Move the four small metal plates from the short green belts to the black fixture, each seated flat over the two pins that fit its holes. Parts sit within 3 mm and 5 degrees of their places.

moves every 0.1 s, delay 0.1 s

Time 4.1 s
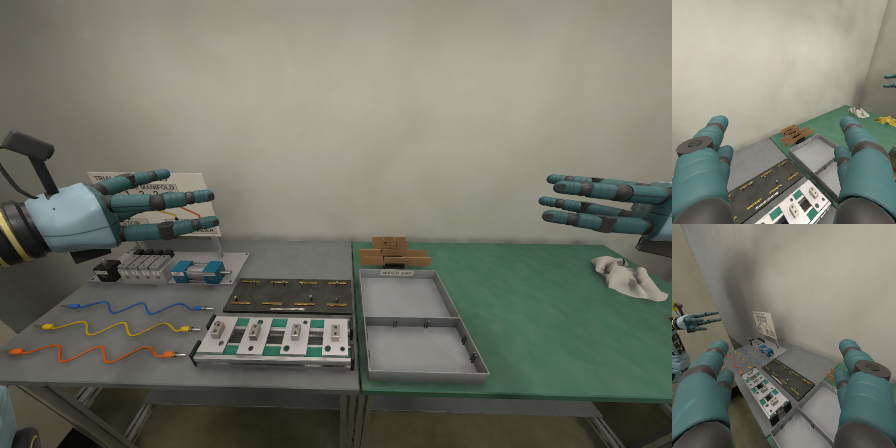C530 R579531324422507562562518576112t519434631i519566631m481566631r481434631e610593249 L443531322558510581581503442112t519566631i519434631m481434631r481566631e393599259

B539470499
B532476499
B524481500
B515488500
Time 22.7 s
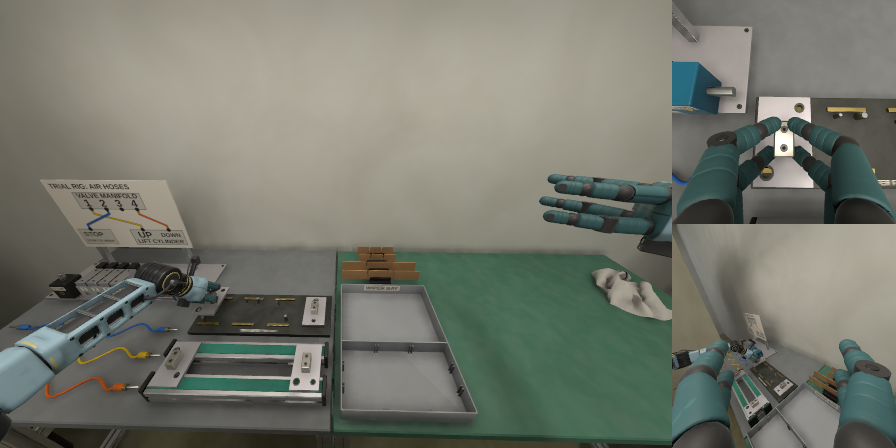C530 R579531324422507562562518576112t519434631i519566631m481566631r481434631e613593252 L396639372501585553600499499005t519511628i519490629m481484630r481516630e387581267

L501506498
L500505498
hold
hold
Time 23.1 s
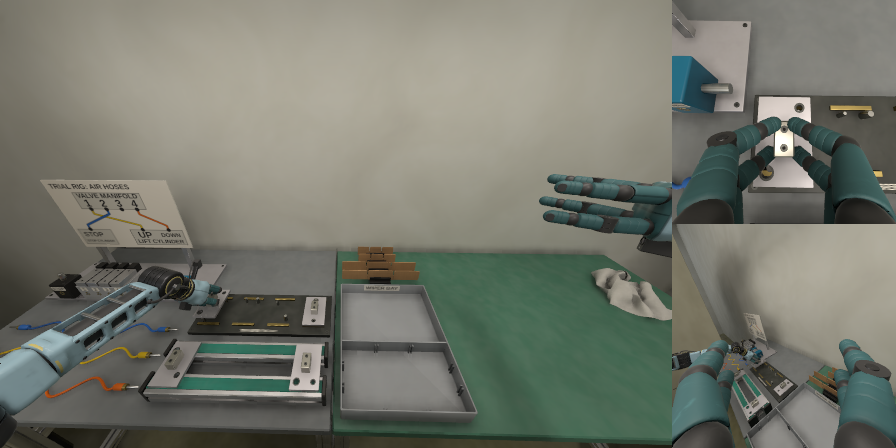C530 R579531324422507562562518576112t519434631i519566631m481566631r481434631e613593252 L396642372500585553600500499005t519511628i519490629m481484630r481516630e388582267

L501499499
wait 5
L501498498
hold
hold
hold
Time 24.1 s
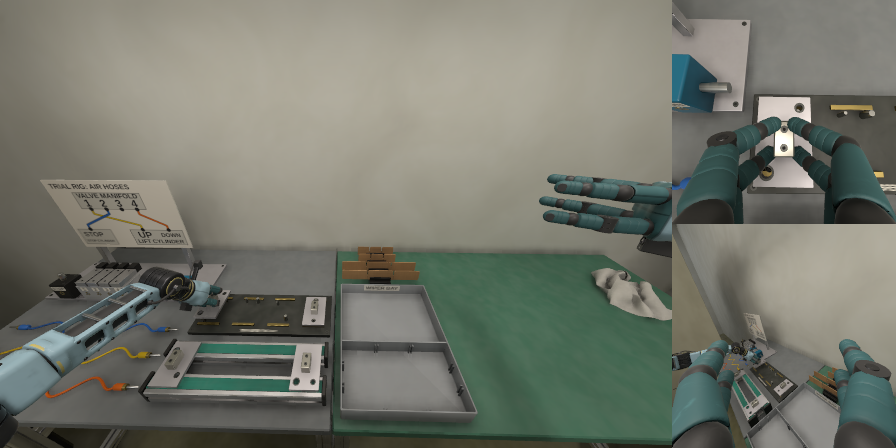C530 R579531324422507562562518576112t519434631i519566631m481566631r481434631e613593252 L397643372500585553600500499005t519511628i519490629m481484630r481516630e388582267

L501501498
L502504498501499500500
L502506498
L501505499
L500505499
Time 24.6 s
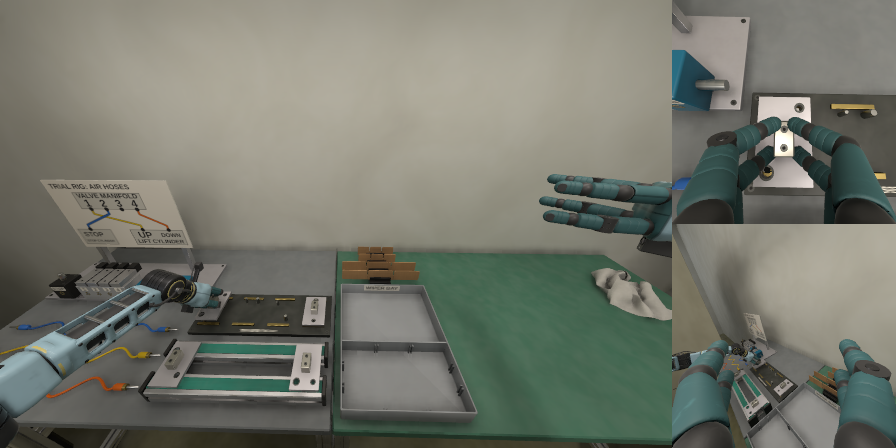C530 R579531324422507562562518576112t519434631i519566631m481566631r481434631e613593252 L397645371500584554600500500005t519511628i519490629m481484630r481516630e388583267

L500506498
L500507498
L500507498
L501507499
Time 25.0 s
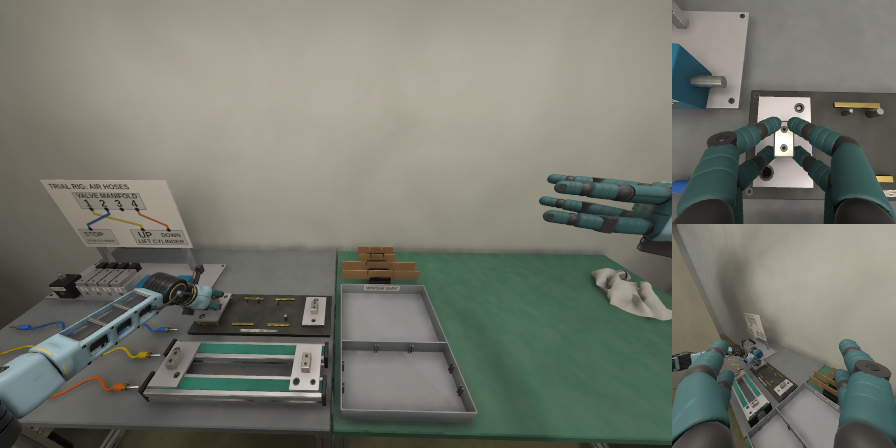C530 R579531324422507562562518576112t519434631i519566631m481566631r481434631e613593252 L397647371500584554600500500005t518511628i519490629m481484630r481516630e389584267

L501505499
L501503499
hold
hold
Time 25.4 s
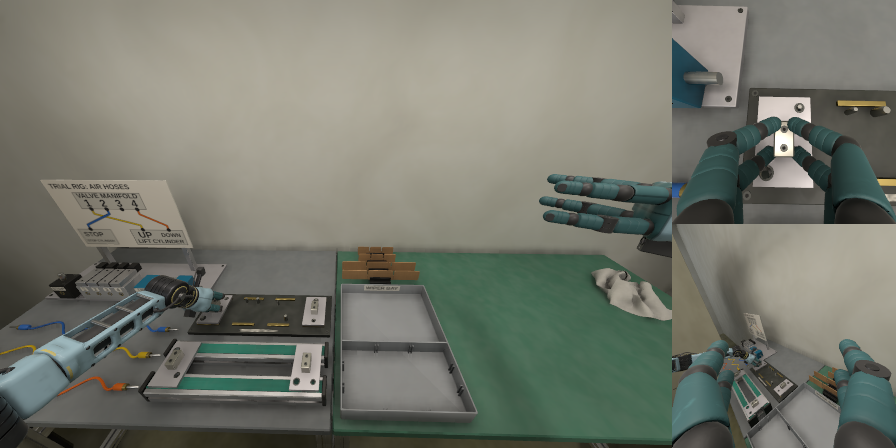C530 R579531324422507562562518576112t519434631i519566631m481566631r481434631e613593252 L397649372500584554600500500005t518511628i519490629m481484630r481516630e390585268

hold
Lt500492497i500515493m500517493r500483493
Lt500501500i500501500m500501500r500501500
Lt500502500i500498500m500498500r500502500
Lt500505500i500495500m500496500r500504500
Lt500510501i500488501m500492500r500508500
L500500499t500510502i500488501m500491500
Lt500509502i500490501m500494500
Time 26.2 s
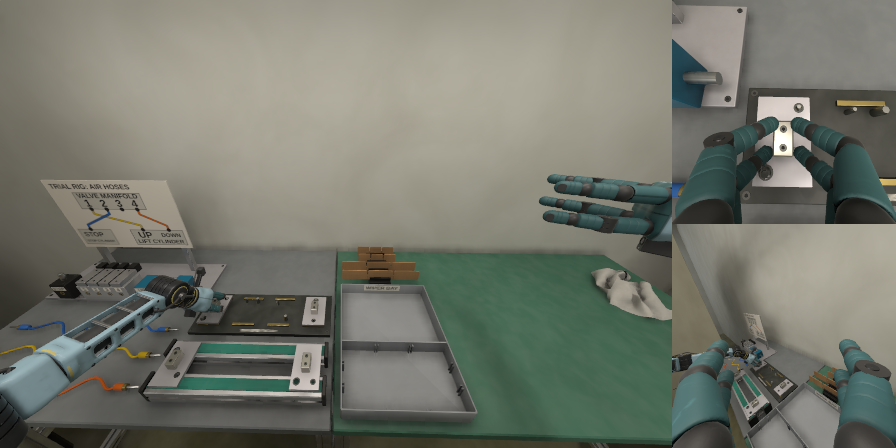C530 R579531324422507562562518576112t519434631i519566631m481566631r481434631e613593252 L397649372500584554600500500015t518516629i519485629m481479630r481520630e390585268

Li500494501m500498500
L500495498t500503501m500499501r500501501
L500488499t500502501i500498501
L500478497500496500500
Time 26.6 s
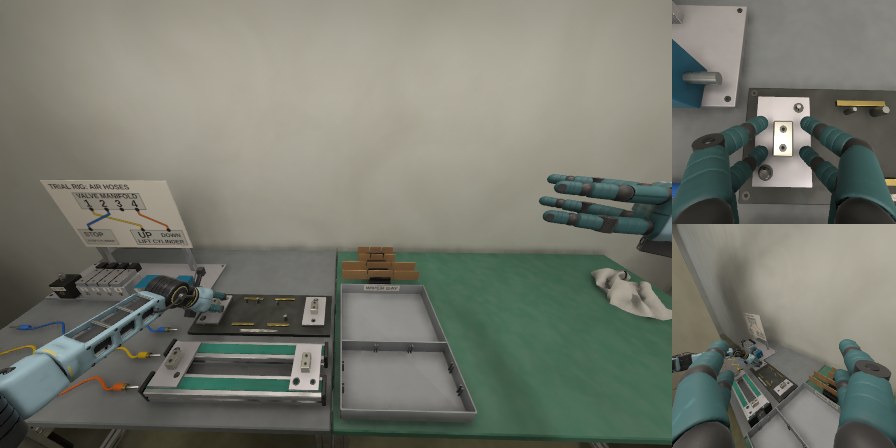C530 R579531324422507562562518576112t519434631i519566631m481566631r481434631e613593252 L397649372500584554600500500033t518525631i519475630m481474631r481526631e389585268

L500471492500490500500
L501470486499480501500
L501474481499469500500
L501479478499461500500
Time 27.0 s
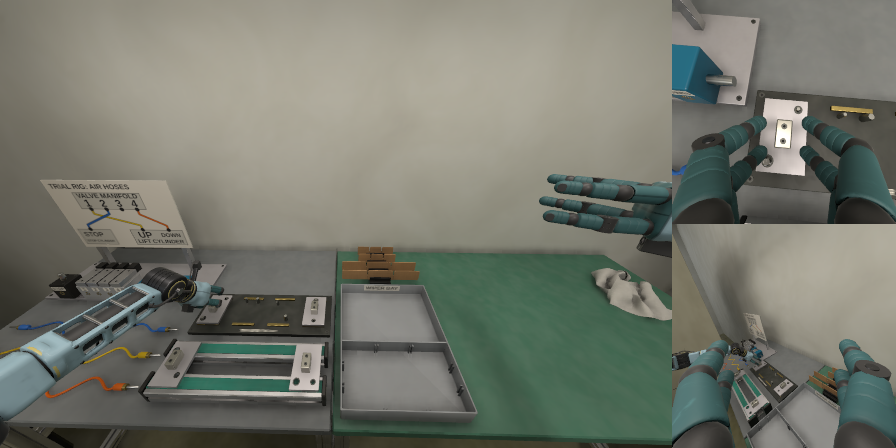C530 R579531324422507562562518576112t519434631i519566631m481566631r481434631e613593252 L397642370496584553600500507036t518526631i519474631m481473631r481526631e387582265

L501484478500457500500
L502487478500456501500
L501489478500455501500
L501490478500455500500
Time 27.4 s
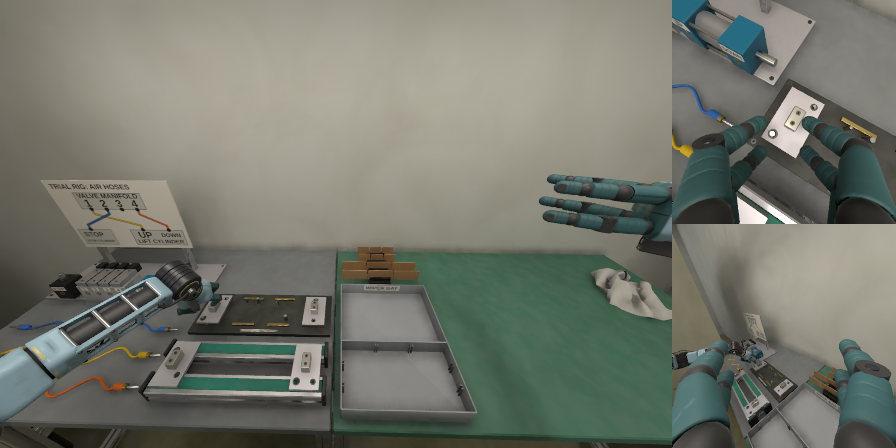C530 R579531324422507562562518576112t519434631i519566631m481566631r481434631e613593252 L397635362471585544583500555036t518526631i519474631m481473631r481526631e387581266

L501492478499455500500
L501493478499455500500
L501494478499455500500e519502522
L501495478499455501500e516493523
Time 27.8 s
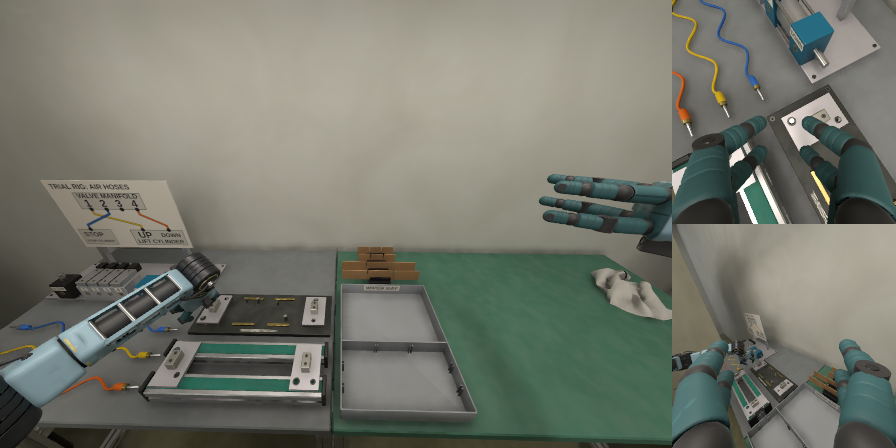C530 R579531324422507562562518576112t519434631i519566631m481566631r481434631e613593252 L397632354453585523544500590036t518526631i519474631m481473631r481526631e392584271

L500495479499455501500e514487522
L500495479499455500500e513485521
L499495479499455500500e511483518
L499495478499455500500e510483517
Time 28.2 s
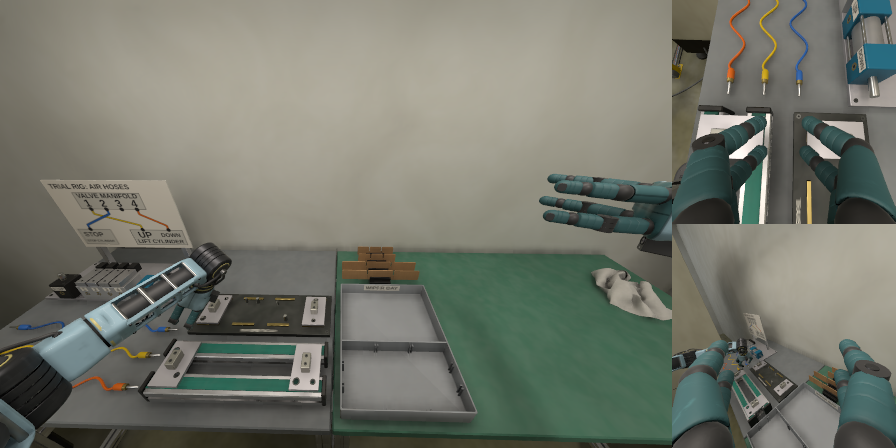C530 R579531324422507562562518576112t519434631i519566631m481566631r481434631e613593252 L397630347448585496492500600036t518526631i519474631m481473631r481526631e396581278

L498496478500455500500e507483514
L498497478500455500500e505484511
L498497478500454500500e503484509
L498497479500455500500e500485505
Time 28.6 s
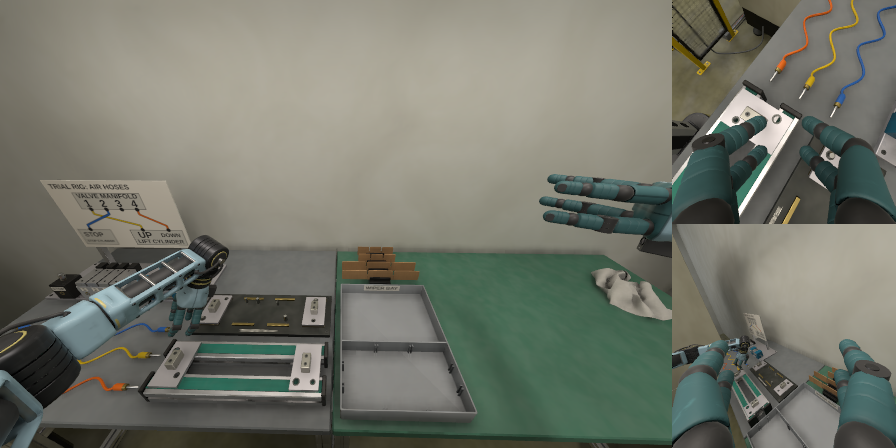C530 R579531324422507562562518576112t519434631i519566631m481566631r481434631e613593252 L397630339457585470442500582036t518526631i519474631m481473631r481526631e397575282

L498498479500455500500e497485501
L497500478500455499500e493487498
L497501478500455499500e490492493
L497503480500461499500
